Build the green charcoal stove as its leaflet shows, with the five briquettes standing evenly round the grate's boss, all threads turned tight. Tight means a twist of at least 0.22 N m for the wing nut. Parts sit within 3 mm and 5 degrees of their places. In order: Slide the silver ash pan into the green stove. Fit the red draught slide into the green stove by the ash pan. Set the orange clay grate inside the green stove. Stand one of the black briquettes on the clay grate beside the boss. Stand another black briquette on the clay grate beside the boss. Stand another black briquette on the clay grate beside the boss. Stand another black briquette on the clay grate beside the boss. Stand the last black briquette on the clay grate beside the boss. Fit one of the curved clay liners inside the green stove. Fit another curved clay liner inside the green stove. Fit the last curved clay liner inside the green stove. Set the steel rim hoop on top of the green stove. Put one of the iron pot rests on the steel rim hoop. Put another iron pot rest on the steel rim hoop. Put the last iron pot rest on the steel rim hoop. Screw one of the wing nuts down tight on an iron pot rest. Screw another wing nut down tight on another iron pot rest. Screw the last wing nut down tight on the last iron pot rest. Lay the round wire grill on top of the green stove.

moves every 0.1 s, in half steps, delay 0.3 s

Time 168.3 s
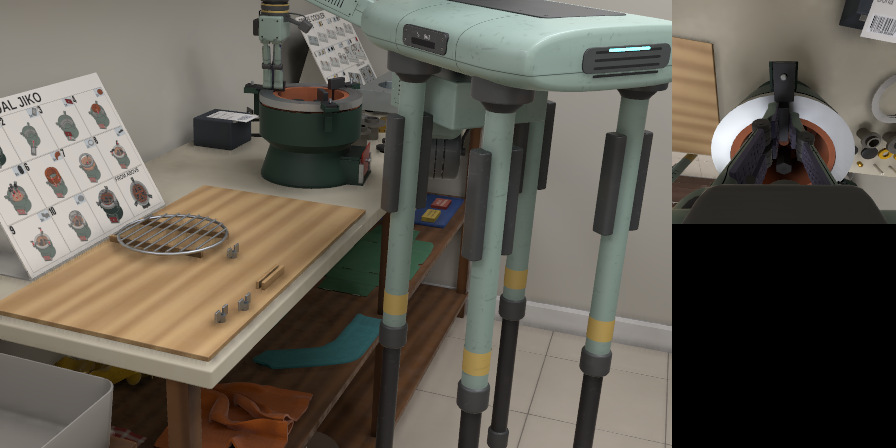C520 R468597749500600500521500598011e550575742

hold
hold
hold
hold
R500490500
R500474500
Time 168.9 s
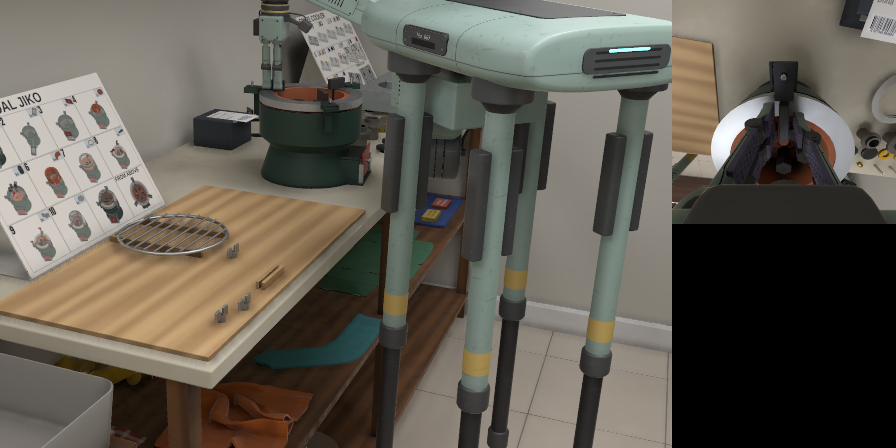C520 R468597749500600500521500598024e550574742

R500464500
R500464500
R500474500e495480489
hold
hold
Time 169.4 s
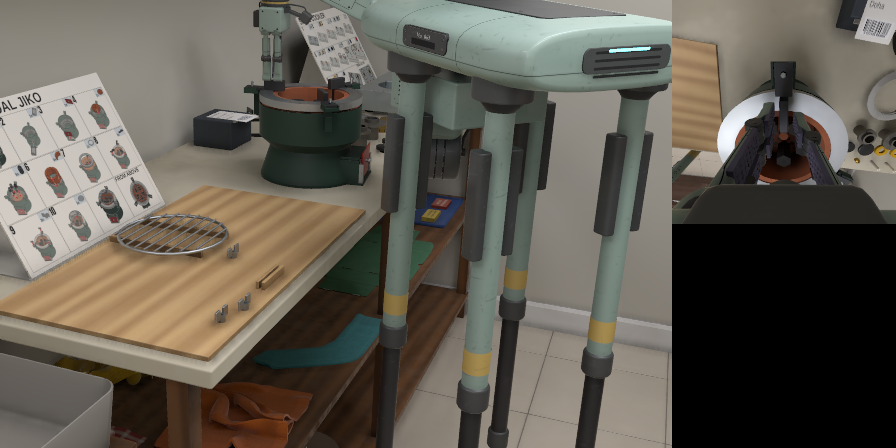C520 R468590749500600500521500598024e548571740

hold
R500500500
B499500500
B490500500
B475499501
B461498501
